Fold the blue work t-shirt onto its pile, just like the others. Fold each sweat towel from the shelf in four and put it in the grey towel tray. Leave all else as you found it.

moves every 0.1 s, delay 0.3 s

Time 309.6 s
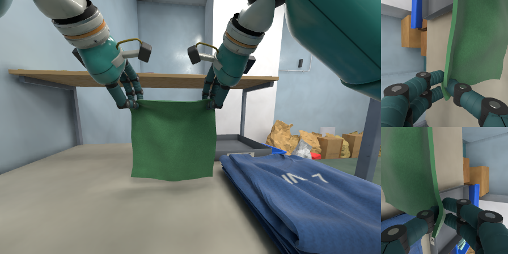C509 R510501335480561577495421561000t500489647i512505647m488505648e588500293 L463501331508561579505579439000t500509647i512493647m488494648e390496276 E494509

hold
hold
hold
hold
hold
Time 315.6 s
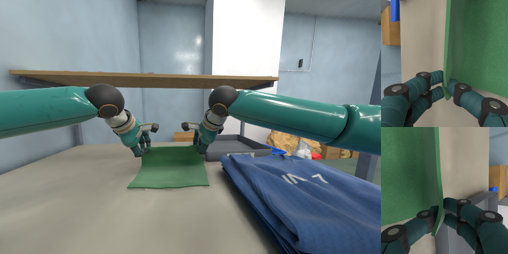C509 R507537367479567571493426567000t500489647i512505647m488505648e586511292 L459538362506567574507573432000t500509647i512493647m488494648e398508271 E494509

R501511490503500500500 L501510490
R502509490502500500500 L501508489502500500500
R501507490502500500500 L501507489502500500500
R501507489 L501507490502500500500
R501505490501500500500 L501505491502500500500
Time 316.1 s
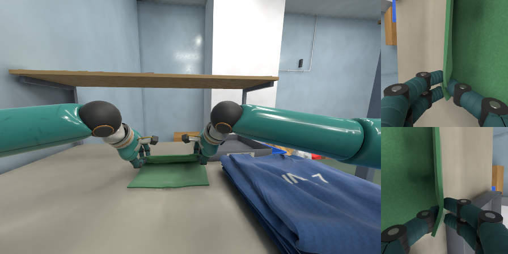C509 R506549360480563575495423564000t500489647i512505647m488505648e585521284 L458550355508564577505576436000t500509647i512493647m488494648e393518268 E494509

R501505492501500500500 L501504492
R501504493501500500500 L501504493501500500500
R500503494501500500500 L500503494
R501501497
R500500499
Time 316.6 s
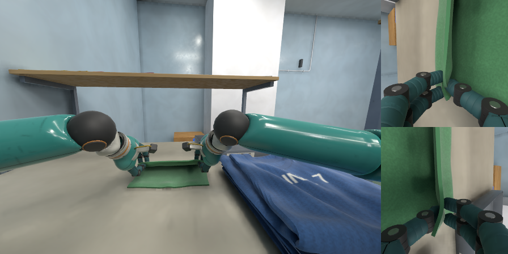C509 R506552355480562576495422562000t500489647i512505647m488505648e587524281 L459552351508562578505578438000t500509647i512493647m488494648e391521264 E494509

L500500500
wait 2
R500500499 L500500499
R500501497 L500501497
R500502494 L500502495501501501500
R500502491 L500502493
R501503489 L500503490
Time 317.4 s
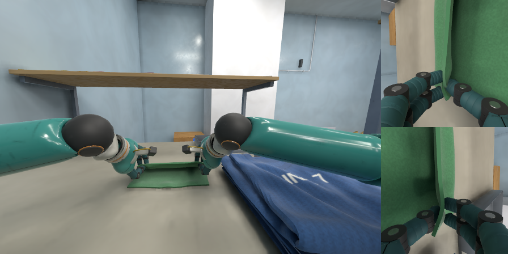C509 R506552354480561577495421561000t500489647i512505647m488505648e587525281 L459553349508561579505578438000t500509647i512493647m488494648e391522263 E494509

R501503487 L500503489e496500496
R501504487 L500503489
R500503487 L501503489
R500503487 L501504489
R500503489 L500502492
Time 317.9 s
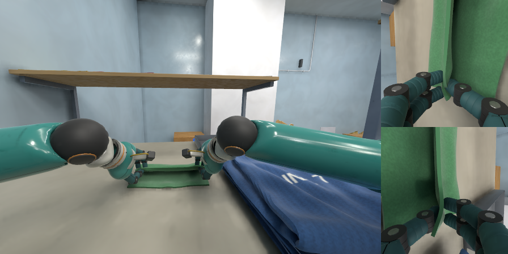C509 R506554347480561577495421561000t500489647i512505647m488505648e589527278 L459554344508561579504579439000t500509647i512493647m488494648e389523261 E494509

R500502493 L500502494
hold
R500501499t500520490m500484492 Lt500481491m500515493
Rt500512493i500495496m500492495 Lt500489494i500507496m500507495
Rt500498497i500508499m500506498 Lt500504497i500494498m500493498
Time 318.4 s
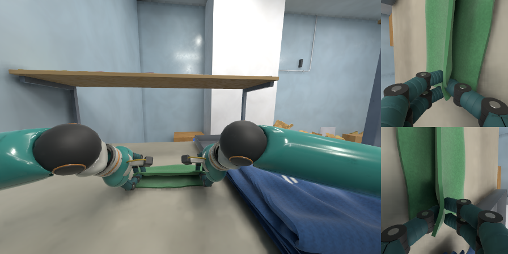C509 R506555343480561577495421561000t500489647i512505647m488505648e589529276 L459556340508561579504579439000t500509647i512493647m488494648e388524259 E494509

Rt500488498i500516499m500516498 Lt500514499i500485499m500484499
Rt500486499i500517500m500518499 Lt500516500i500484500m500483500
Lt500513501i500487501
Ri500505500m500506500 Lt500505500i500495500m500495500
Ri500501500 Lt500501500i500499500
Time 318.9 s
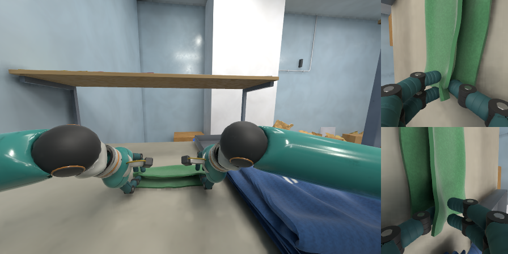C509 R506555342480561577495421561020t500480645i512518646m488517646e589529276 L459556340508561579504579439021t500520645i512482646m488482646e388524259 E494509

Rt500499501
R500500500 L500500500
R500499501 L500499501
R500498502 L499498502
R500497502t500499501 L499497502
R500496503 L500496503
R500496503 L500496503
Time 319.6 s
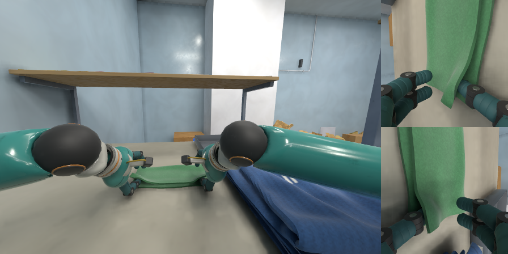C509 R506554343480561577495421562030t500476645i512523646m488523646e589529276 L459555341508561579504579439030t500524645i512477646m488477647e388524259 E494509

R500496503t500500499e501495503 L500496503
R499496503e501495503 L499497502
Re500497502 L500498502
R500500500 L500499501
R501499498 L500499498
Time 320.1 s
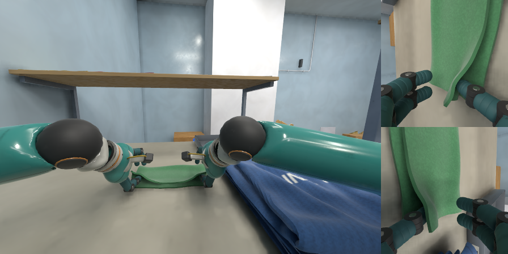C509 R506552344480561577495421561031t500475645i512523646m488523646e589527278 L459553342508561579504579439030t500524645i512477646m488477647e388523260 E494509

R501499494 L500499494
R501500490 L501500490
R501499488 L502499488
R501497487 L501498486
R501496485 L501496485
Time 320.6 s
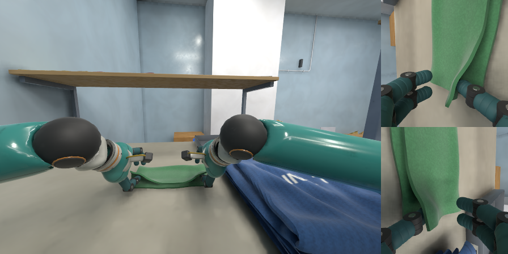C509 R508547344478561576494421561031t500475645i512523646m488523646e593522281 L461547341506561579506579439030t500524645i512477646m488477647e392518259 E494509

R501494484 L502493485e496498498
R502491485 L502491485e496496500
R502487488 L502488487
R501485490 L501485490
R500484493 L501483493
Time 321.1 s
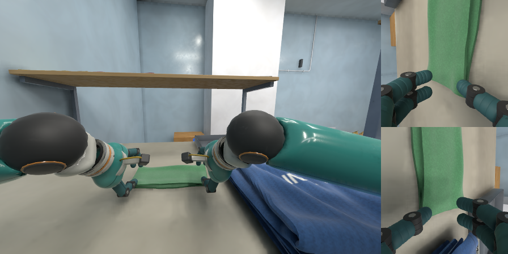C509 R507549334480561577495421561031t500475645i512523646m488523646e591528275 L459550332508561579504579439030t500524645i512477646m488477647e386523257 E494509

R500485496e500493506 L501485495
R499491498 L500491498
R499497499
hold
hold
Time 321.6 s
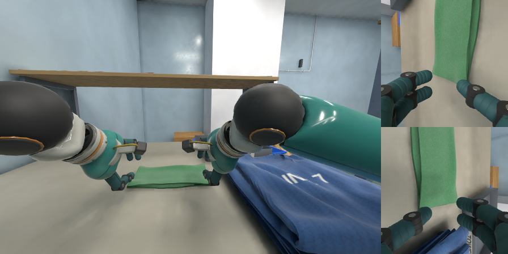C509 R507542331480561577495421561031t500475645i512523646m488523646e591526277 L460543328508561579504579439030t500524645i512477646m488477647e385521258 E494509

R499498501499498498500t500495500i500505500m500505500 L499497500t500505500i500496500m500495500
R498496502498496496500t500487500i500514500m500513500 L497494500t500513500i500487500m500487500
R497495503497495494500t500482500i500519500m500519500 L496492501t500514500i500486500m500486500
R495495504496494492500 L495490501501500500500
R494494504495493491500m500509500 L493487501
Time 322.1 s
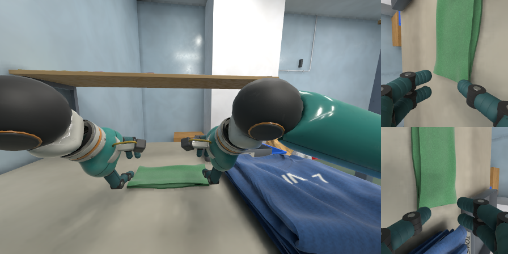C509 R506541331480563575490423563046t500467645i512531647m488531646e591524279 L459541328508561579504579439045t500532646i512470647m488469647e385520258 E494509

R493493504494492489500 L492486502501500500500
R492494505493491488500 L491485502
R491494506493490487500t500499500 L491484502501499500500
R491494506493489487500 L491483503502499500500
R491495506493489487500 L491483503e491486499
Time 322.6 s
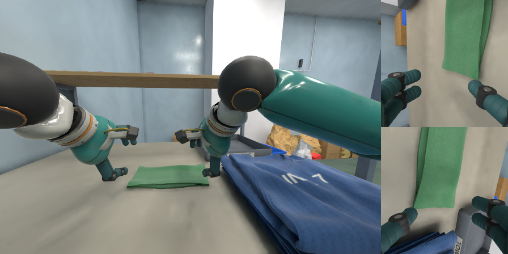C509 R503538333483575564466434567069t500457645i512542646m488543646e586517287 L455534329508559580504580440059t500539645i512462646m488463647e382516258 E494509

R491496507493490487500 L491484503501500500500e491485499
R490497507493490487500 L490484504501500500500e492488498
R490498507493490487500 L490485504501500500500e493490498
R490498507493489488500 L490484504502500500500e493489498
R491499507493487491500 L491484504502500500500
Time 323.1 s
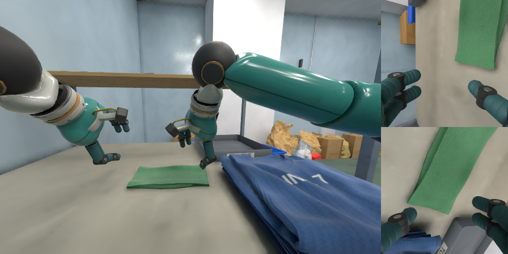C509 R501531338490585552439453564069t500456645i512543646m488543646e579501299 L452520332505558582506581442059t500539645i512462646m488462647e382504257 E494509

R491501507492486495500 L491484504502499500500
R491501508492485496500 L491484505503499501500
R490502509492484496500 L490485505
R490503508492485496500 L490485506502500500500
R490504509492485496500 L490485506502500500500
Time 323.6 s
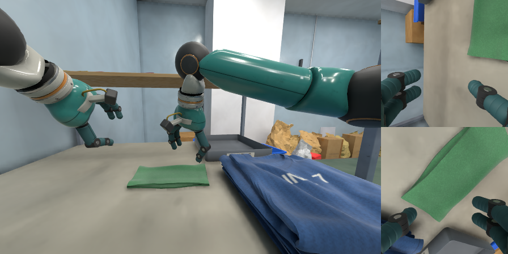C509 R493536340493593537418474551069t500456645i512543646m488543646e569500299 L445516334506554584505584446059t500539645i512462646m488462647e374504257 E494509

R489506509492485496500 L490485506502499501500
R489506509492485495500 L490485507502499501500
R489507509492484495500 L490485508502499501500
R489508509492484496500 L490485507503500501500
R490509509492486496500 L491486507
